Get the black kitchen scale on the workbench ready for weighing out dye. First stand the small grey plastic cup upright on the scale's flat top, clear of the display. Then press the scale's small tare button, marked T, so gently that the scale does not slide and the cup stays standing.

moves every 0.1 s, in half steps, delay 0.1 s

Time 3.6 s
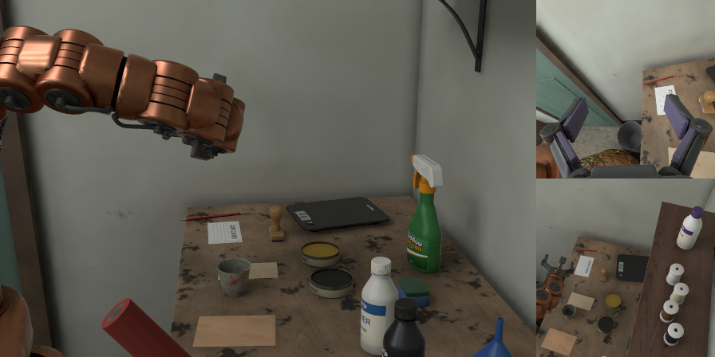C518 R463575538470534589593530520096e432531459

hold
R502506490497504500500
R509518477492510499500
R514528461485516497500
R518534450478522496500
R517534446475526495500
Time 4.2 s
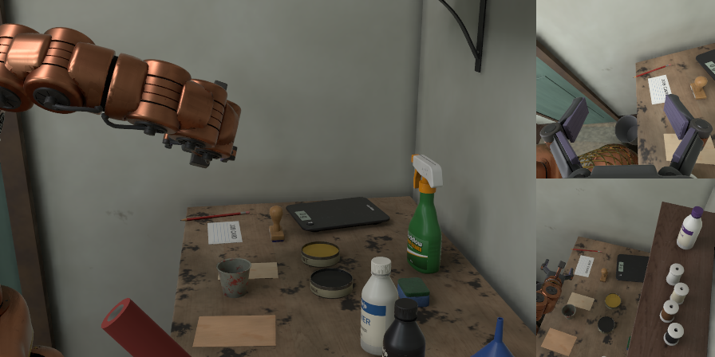C518 R465580530480543588595530507096e428529455

R518536450473528497500
R516536454473528497500
R517536456472528495500
R516534457472528495500
R514534458473526497500
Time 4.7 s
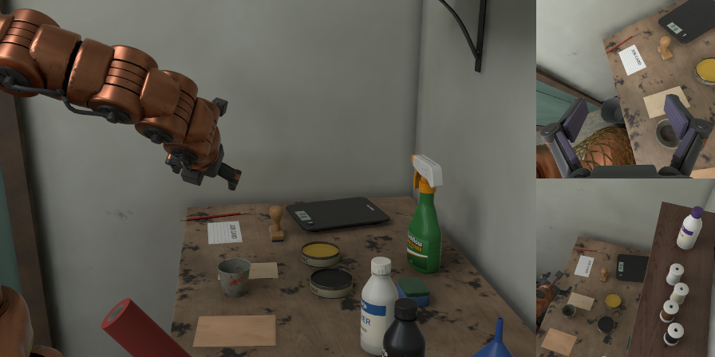C518 R470590518503563578594525476096e418522454

R517534459473528494500
R517538461472528495500
R514542464473528497500
R518544463473528497500
R518548466473528497500
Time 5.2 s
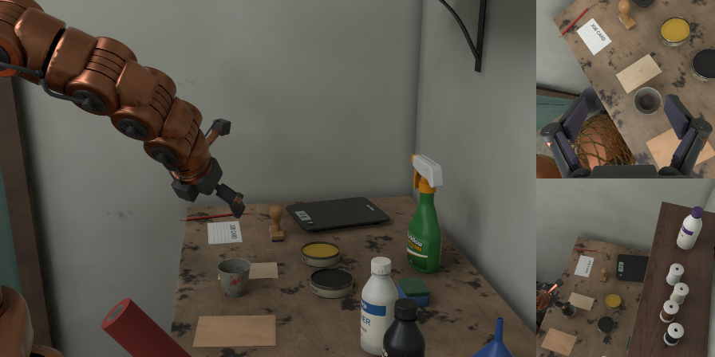C518 R475601508523578558585513449096e412517460

R519556473472528495500
R518554481476524497500
R512544495482516497500
R507528502489510496500
hold
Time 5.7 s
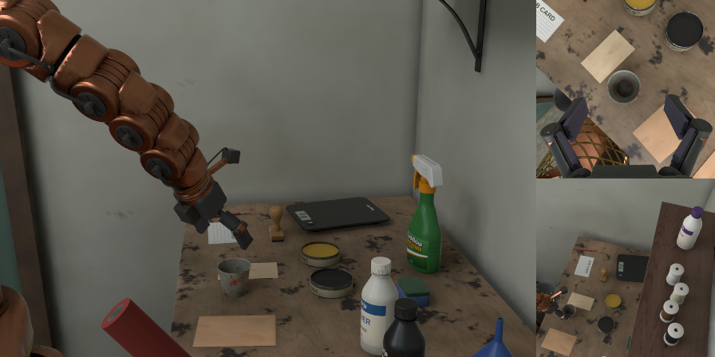C518 R479613504534586539574501433096e415517471

R501502502
hold
hold
R502512509500506500500
R507528518502514499500
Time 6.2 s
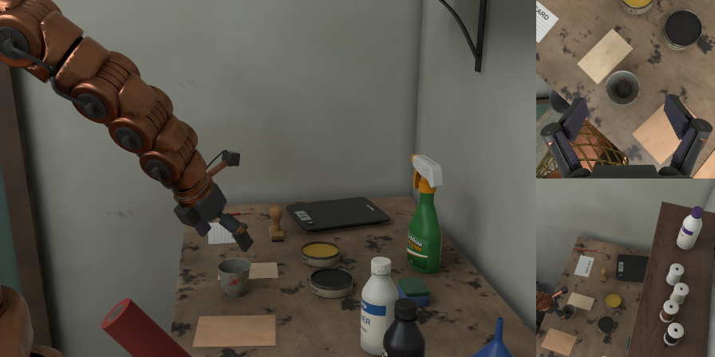C518 R479614505535586537573500432096e415518472

R511546525505524496500
R513556524505528493496
R510560518503522495500
R512558511502512496491
R508550506
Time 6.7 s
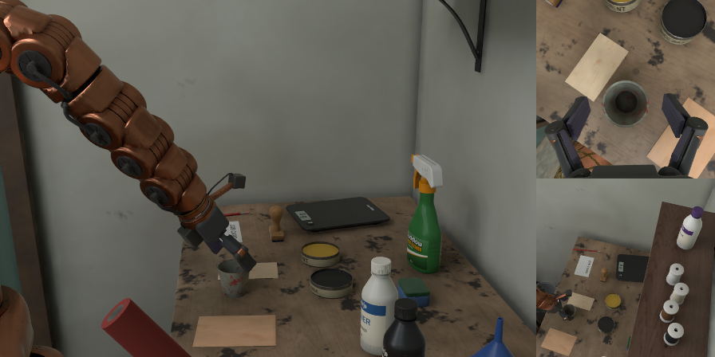C518 R482628510545583533560500420089e422527473

R504536505500500500500
R503518503
hold
hold
R498500501500500500475
hold
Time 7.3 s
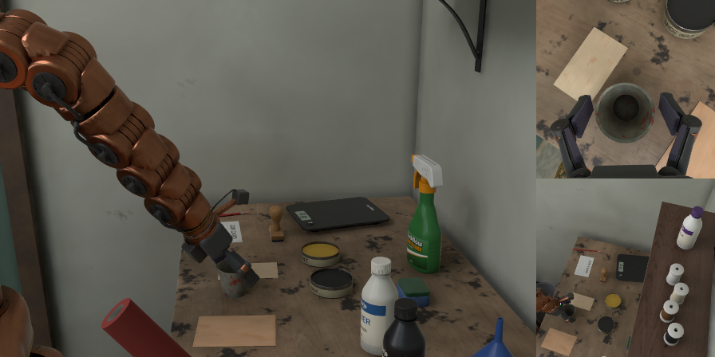C518 R483633510545583533560500420085e425531472

hold
hold
hold
hold
hold
hold
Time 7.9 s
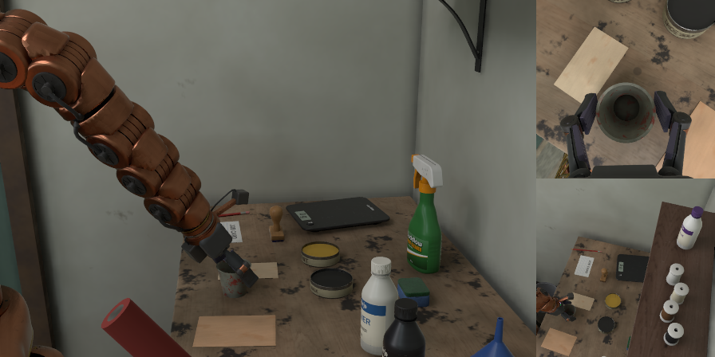C518 R483633510545583533560500420065e425531472

hold
hold
R501482502
R504460505
R509432513
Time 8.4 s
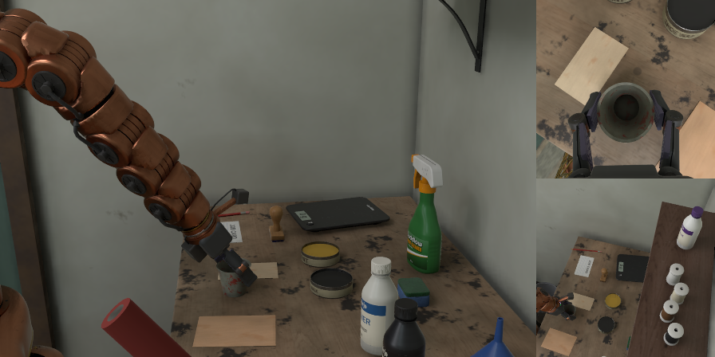C518 R483630511544583533560500420062e423528474

R517416522
R529422546500496500500
R546440566
R556468583500494500500
R562486592502494499500
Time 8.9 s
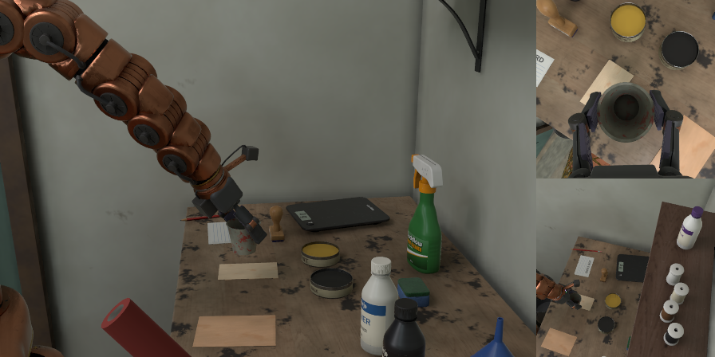C518 R491612522544584533561500421062e422518493

R564500592502494499500
R564500592503494497500
R564502592503494497500
R564500592503494497500
R564500592503494497500
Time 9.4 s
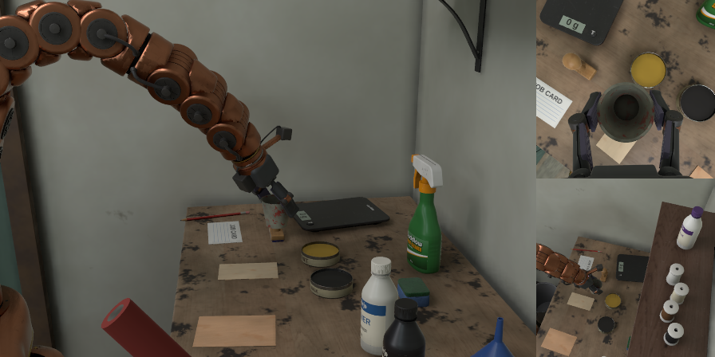C518 R507612547541584536566500425062e436524514

R565500590503494497500
R563502591503492497500
R564500592503492497500
R566500591503494497500
R562500589505494496500
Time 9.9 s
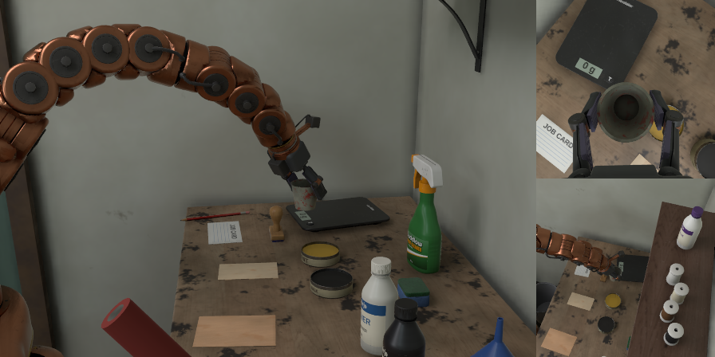C518 R523612572538585537571499429062e449536529

R556504583506494498500e556552531
R553510576506496498500e554554535
R551522567503498497500e548566540
R548528559502498496500e541572541
R540534552503498497500e535576541
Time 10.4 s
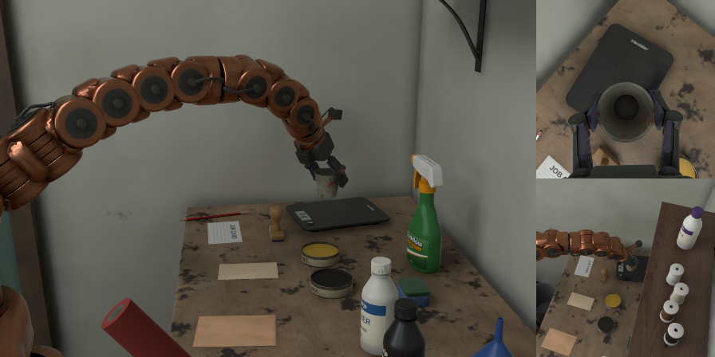C518 R537614592537584540573500432062e463553540

R532538543
R523536530
R516522515
R507512508
hold
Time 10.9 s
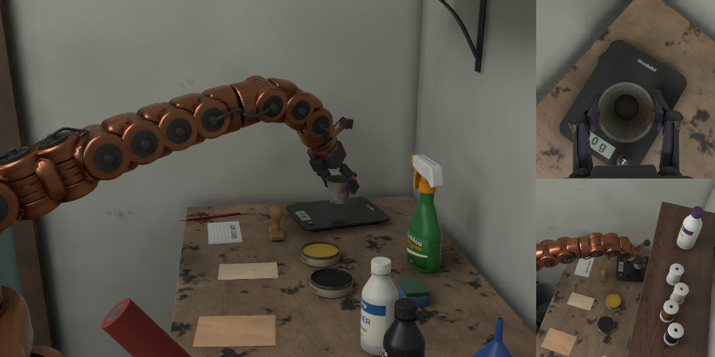C518 R542622601537584541574501433062e467566545

hold
hold
hold
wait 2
R502500499
hold
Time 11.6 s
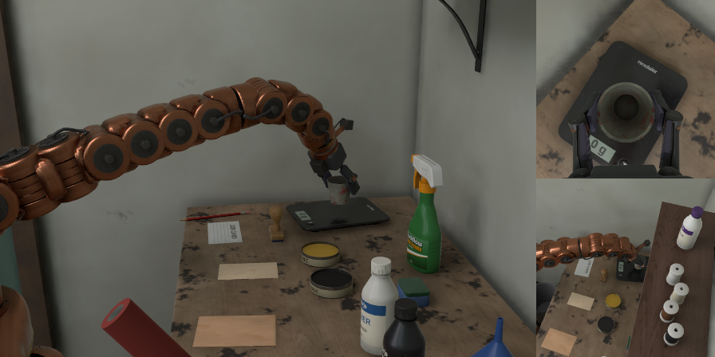C518 R543621601537583541574500433062e467566545

hold
hold
R500516500
R500532500
R498536501
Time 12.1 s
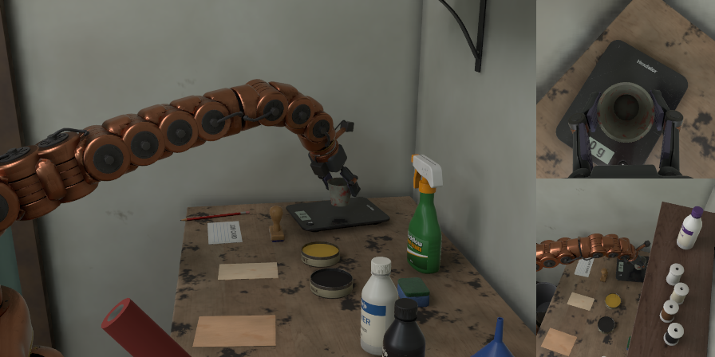C518 R543625601537583541574500432062e468567545

R497528500500500500526
hold
R500502500
hold
R500500500
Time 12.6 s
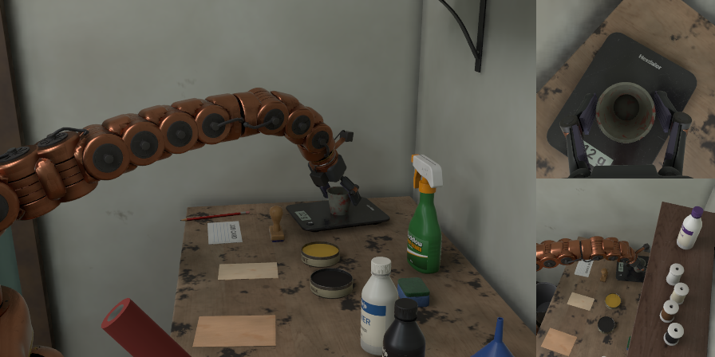C518 R543629601537583541574500432082e468568546

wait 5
R498500501
hold
hold
hold
R495484494
R487466485
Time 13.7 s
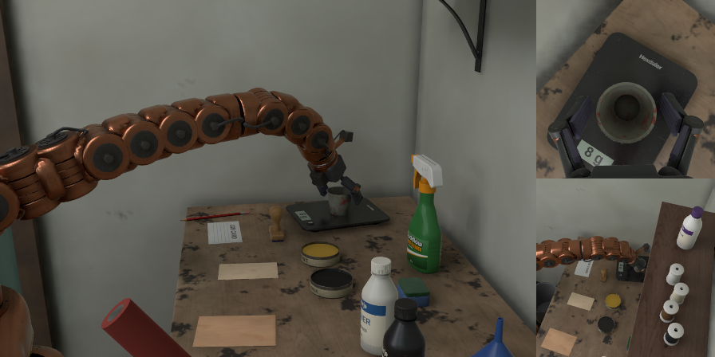C518 R543629601537583541574500432088e467567545

R472448471498496501500
R459446459495490504460
R445458442491480505460
R435488432488472508460
R433508429488470510460
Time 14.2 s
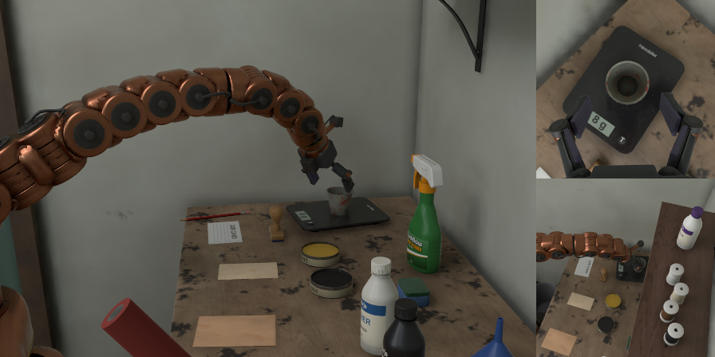C518 R534618592534584542578499438084e461551539

R439514436488472510460
R454516453489478509460
R468510467492486507460
R484504482495494504460
R493504492498498504460
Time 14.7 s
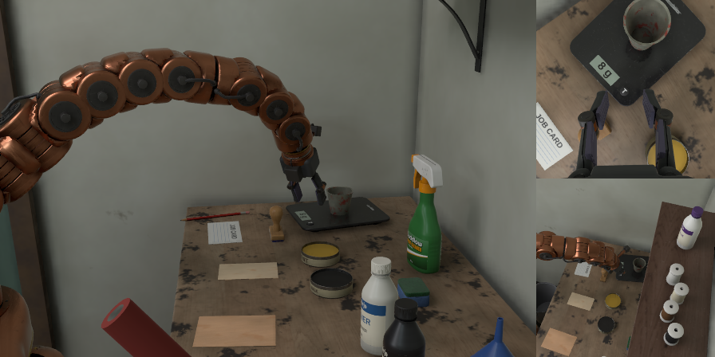C518 R520620577521589540590499456037e457542528

R497504500500500503467
hold
hold
hold
R504514507
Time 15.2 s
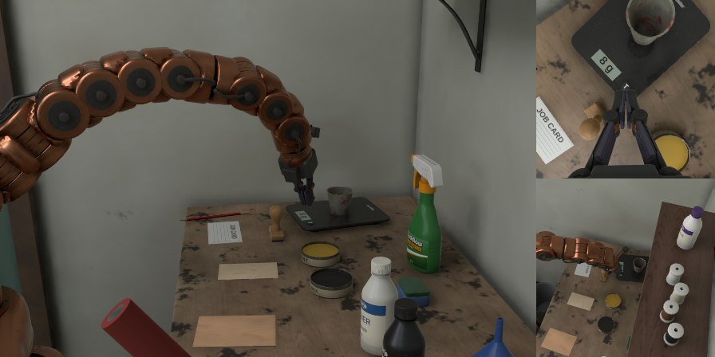C518 R520620577520589540590500456000e457542528

R509528516
R511542525
R512544526
R509540519
R504534507
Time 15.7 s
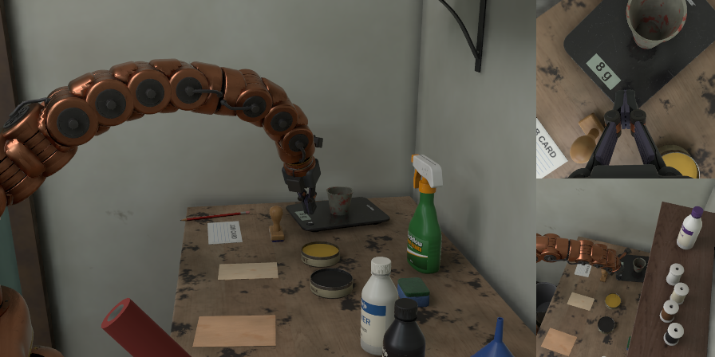C518 R522630582519590540590501456000e461550533

R501522502
R501514502
R500506500
hold
hold
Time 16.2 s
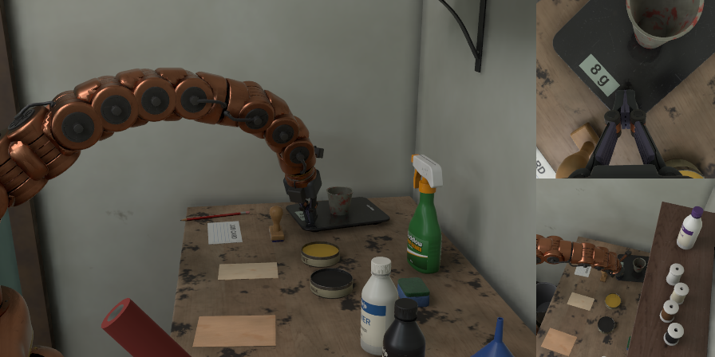C518 R523634582520589540590500456000e461552533

R500484500
R499464498498500501540
R498434494500500500540
R494418487500500500540
R487412476500500500540
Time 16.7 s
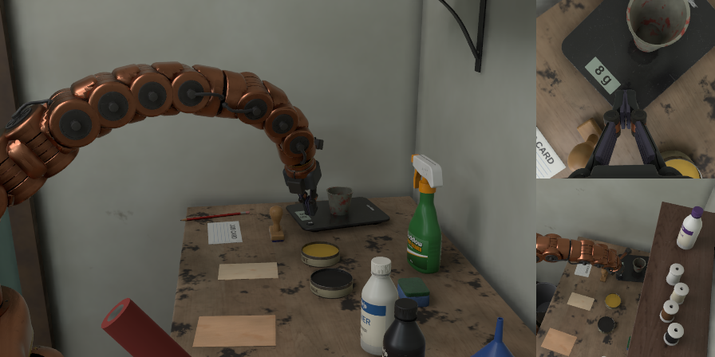C518 R522624581520589540590500456005e459545531

R485418471500500500540
R488436474498500501540
R491460481500498503540
R495480491500498503540
R497492497500500500540
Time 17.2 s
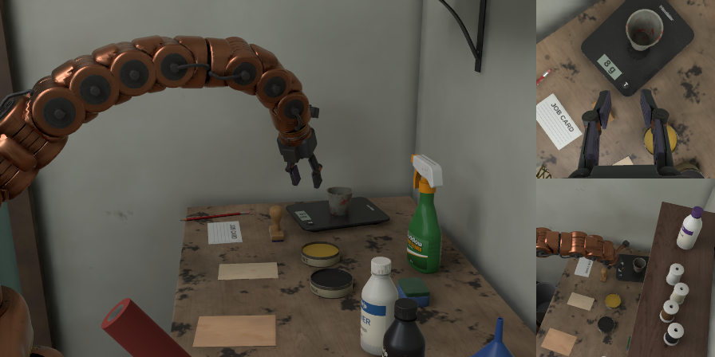C518 R519608575520589540590500456049e454535526

R500500500500500500540
R500500500500500500534
hold
hold
hold
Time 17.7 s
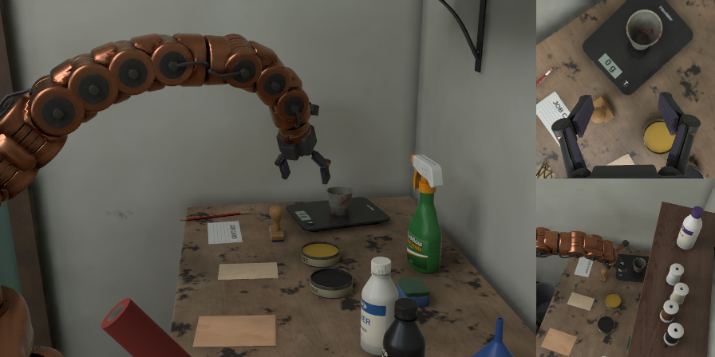C518 R519607575520589540590500456093e454535526

hold
hold
hold
hold
hold
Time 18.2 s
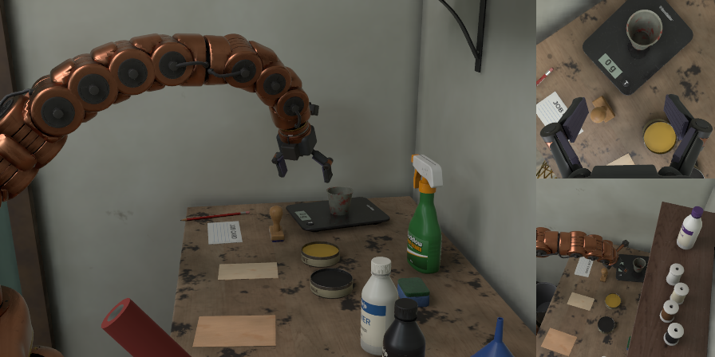C518 R519607575520589540590500456096e454535526

hold
hold
hold
hold
hold
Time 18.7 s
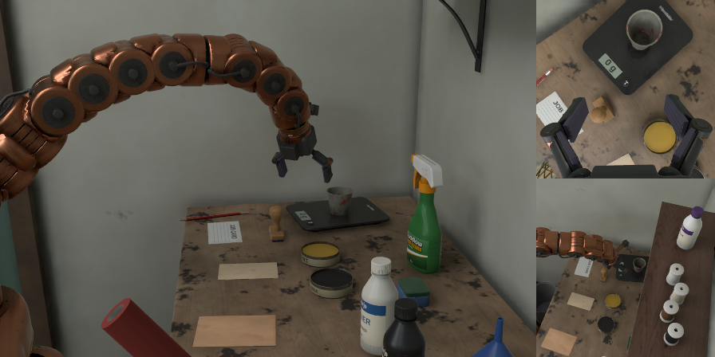C518 R519607575520589540590500456096e454535526

done
